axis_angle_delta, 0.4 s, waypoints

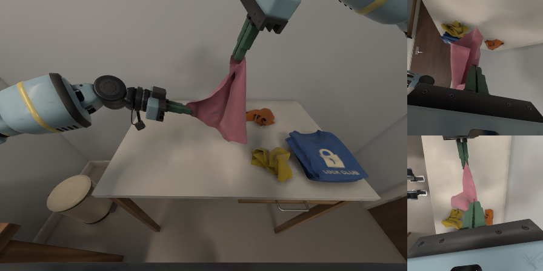R 561 -83 1201, 29 24 -93, 92 21 34, 2. L 573 54 1031, 19 -90 -39, 98 21 0, 2. Base. Head 0 46. Camera 201 0 1293, 70 0 -72, 0 -100 0

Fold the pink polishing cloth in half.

right position: -1.0 0.0 -1.1; rotation: -0.29 -0.13 0.95 14.3; gripper: 0.3
left position: -1.3 2.7 2.0; rotation: 0.79 0.15 -0.59 10.2; gripper: 0.0
base: 0.0 0.0 0.0
head: -0.8 0.5
